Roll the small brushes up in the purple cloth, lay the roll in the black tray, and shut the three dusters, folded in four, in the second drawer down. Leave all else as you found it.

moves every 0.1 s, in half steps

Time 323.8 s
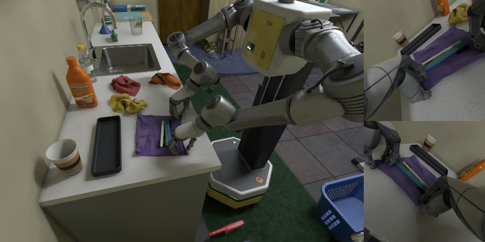C542 R498641417500600497406499466000t518546633i525559635m507558634r489554631e495592513 L501643371498600503599502512032t515474634i525425635m506425635r489425631e584545325

Rt501512495 L502506502
Rt501512495 L502508502
Rt501512495
Rt501512495
Rt501512495 Lt500500501
Rt501513495
Rt501513495
Rt501512495 Lt500497500i500503500m500503500r500503500
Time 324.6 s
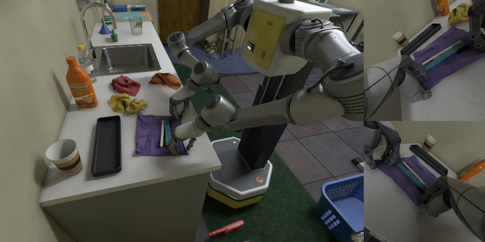C542 R498642417500600497406499466000t518546633i525559635m507558634r489554631e495592513 L501643371498600503599502512032t515473634i525425635m506425635r489425631e584545325

Rt501512495 L502506502t500496499i500502500m500501500r500506500
Rt501512495 Lt501490498i500505499m500503499
Rt501512495 Lt501485497i499506499m500503499r500504500
Rt501512495 Lt501486497i499506499
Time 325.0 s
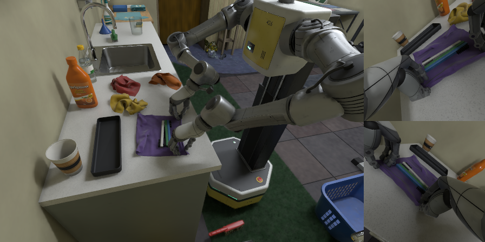C542 R498642417500600497406499466000t518546633i525559635m507558634r489554631e495592513 L501643371498600503599502512016t517463632i524432634m506429634r489431631e584545325

Rt501512495 Lt501487496i499506498m500504499r500502500
Rt501513495 L504504503t500492497i500506498m500504499r500502500
Rt501513495 L504506503t499495499r500502500
Rt501512495 Lt499498500m500502500r500502500
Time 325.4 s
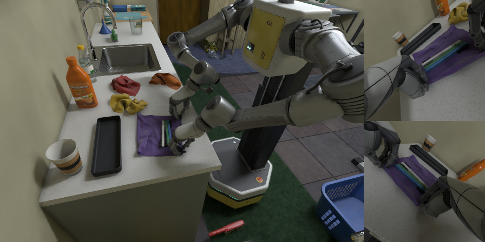C542 R498641417500600497406499466000t518546633i525559635m507558634r489554631e494592513 L501644371497600503599502512002t518454630i524437633m506434633r489434631e584545325

Rt501512495 L502506502t499498500i500502500m500502501r500502500
Rt501512495 L502508502t499498500r500502500
Rt501513495 Lt499500500i500500501r500502500
Rt501513495 Lt498503501i500499501r500502500
Rt501512495 Lt498504501r500502500
Rt501512495 Lt499498500i500501500m500501501
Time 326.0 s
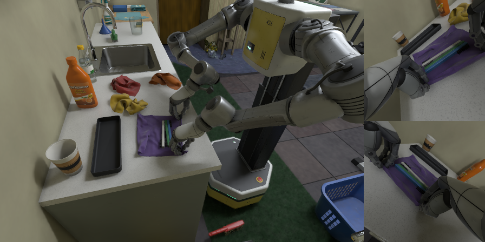C542 R498642417500600497406499466000t518546633i525559635m507558634r489554631e495592513 L501644371497600503599503512003t518456631i524438633m506436633r489437631e584546325

Rt501512495 L504506503t500493498i500503499m500502500
Rt501512495 Lt500493497
Rt501512495 Lt500493497i500504499m500502500r500501500
Rt501513495 Lt500493498
Rt501513495 L502508502t500494498
Rt501512495 Lt500493498r500501500
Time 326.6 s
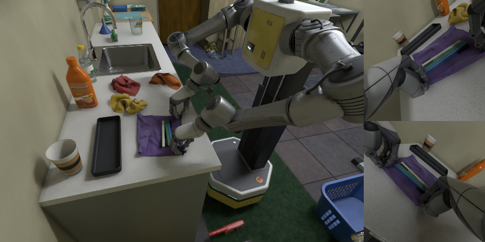C542 R498641417500600497406499466000t518546633i525559635m507558634r489554631e494592513 L501644371497600503599503512000t518454631i524439633m507438633r489439631e584546325

Rt501512495 L504506503t500493497m500502500
Rt501512495 Lt500493497
Rt501512495 Lt500493498i499505499
Rt501512495 Lt500493498
Rt501513495 Lt500493498r500501500
Rt501513495 Lt500492497i500505498m500502500
Rt501512495 Lt500492497i500506498m500503500r500502500
Rt501512495 L506504503t500492497
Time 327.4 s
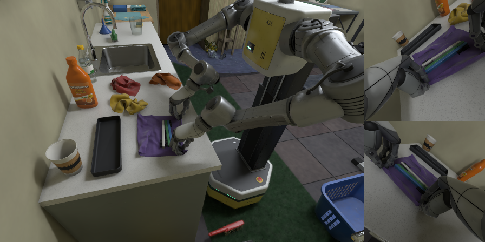C542 R498642417500600497406499466000t518546633i525559635m507558634r489554631e495592513 L501644371497600503599503512000t518454632i525439634m507439634r489441631e584545325

R504500503t501512495 L511500504500500498500t500492497
R508500502498500502500t501513495 L520496504t500491497
R512500502t501513495 L526492505500500498500t500491497
R514500503t501512495 L531492506t500491497i499506498
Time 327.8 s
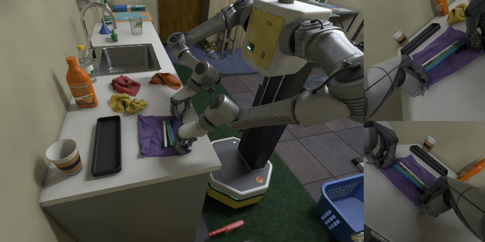C542 R499641417499600496406498466000t518546633i525559635m507558634r489554631e495593513 L505642371498600503599501512000t518453632i525439634m507439634r489441631e586544324

R516500503t501512495 L533494508500498500500t500491497i499507498m499503499r500501500
R518500503t501512495 L533498506500496500500t500491497
R518500503t501513495 L533500506t500491496
R520500504t501513495 L533502506500498498500t500490496i498507498m500503499r500501500
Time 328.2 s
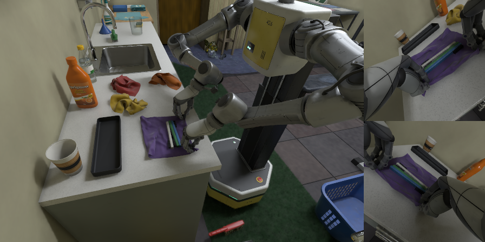C542 R502641417499600496406498466000t518546633i525559635m507558634r489554631e495594512 L512642372498600503599502514000t518453632i525439634m506440634r489442631e591544323

R522502504t501512495 L534502504500496498500t500490496
R526502503t501512495 L535500507t500491496i499508497
R528502503t501512495 L536500505500498500500t500491496e519490498
R526502503t501512495 L530502504500498500500t500491497
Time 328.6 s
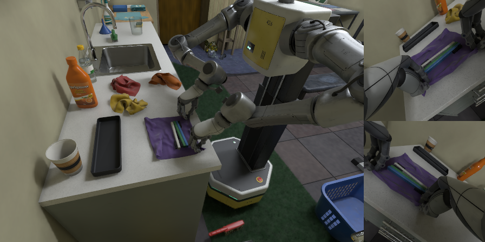C542 R508641417499600496406498466000t518546633i525559635m507558634r489554631e497596510 L519642373498600503599501516000t518452632i525440635m506441634r489443631e596544322

R520502504t501513495 L522502504500498500500t500491496
R513502505t501513495 L513502505t500491496
Rt501512495 Lt500491496m500503499r500501500
Rt501512495 Lt500491496
Rt501512495 Lt500491496
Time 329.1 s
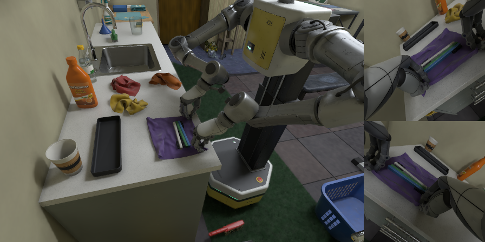C542 R510641418499600496406498466000t518546633i525559635m507558634r489554631e497596510 L521642373498600503599501517000t518452632i525440634m506441634r489444631e597544322

Rt501513495 Lt500491496
R500498502t501513495 L500498502t500491496
R498494502t501512495e493484497 L498494502t500491496
R494488501t501512495 L496488501t500491497
R492484500t501512495 L494482501t500490497
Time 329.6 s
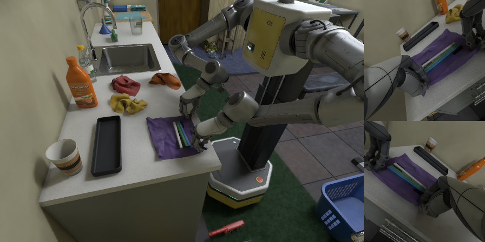C542 R509640417499600496406498466000t518546633i525559635m507558634r489554631e496595509 L520640373498600503599501517000t518453632i525440634m506441634r489444631e597543322

R490482500t501513495 L492480500500498502500t500490496
R488482500t501513495 L490480500t500490496
R486482499t501512495 L488482500t500490496i498508498
R486484499t501512495 L486484499t500490496
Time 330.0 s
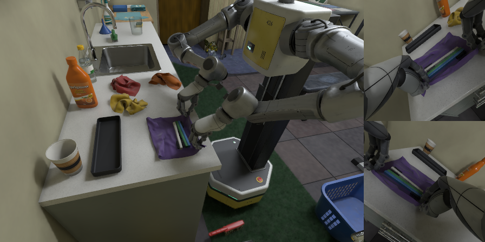C542 R506636417499600496406498466000t518546633i525559635m507558634r489554631e495592510 L517636372498600503598502518000t518452632i525440635m506441634r489444631e598541322

R486486499t501512495 L486484497t500490496
R484484497t501512495 L484484497t500492497m500503499r500501500
R484484497t501512495 L484486499t500492497
R484486497t501513495 L484486499t500492497i499507497m500504499
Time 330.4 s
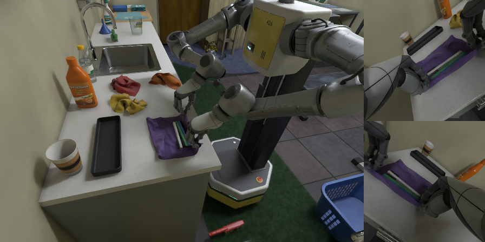C542 R503633416499600496406498466000t518546633i525559635m507558634r489554631e494590510 L514633371498600503598502517000t519451632i524441635m506441634r489445631e597538323

R482488499500500500500t501513495 L482486497t500491497
R480488498t501512495 L480488496t500491497
R480490498500500498500t501512495 L480490498498500498500t500490496
R480492496t501512495 L482490499t500490496i498508497m500504498r500501500
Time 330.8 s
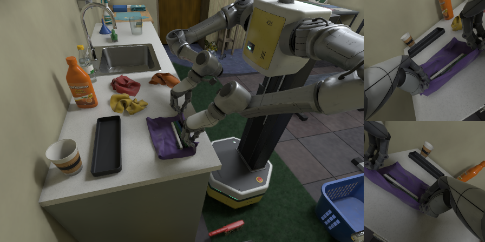C542 R499630415500600496406499466000t518546633i525559635m507558634r489554631e493588510 L510630370498600503598501517000t519451632i525441635m506441635r489445631e595537323

R482492497t501513495 L484492497t500490496
R488494500500500500500t501513495e494484497 L488494498500500500500t500490496
R494496501t501512495e494484497 L494496501t500490496
Rt501512495 L498498502t500490496
